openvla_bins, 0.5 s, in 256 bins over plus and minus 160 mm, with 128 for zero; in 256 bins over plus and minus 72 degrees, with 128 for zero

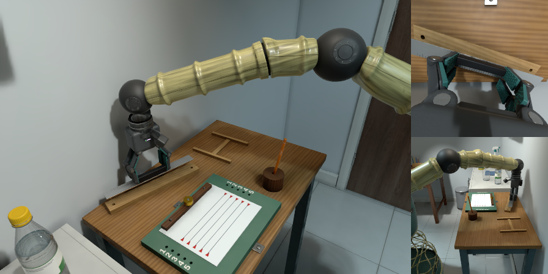R -164 95 871, 4 85 53, -80 34 -49, 89. Base. Camera 1375, -4 -85 -53

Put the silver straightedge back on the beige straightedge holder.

134 138 126 128 128 128 181 128 128 128
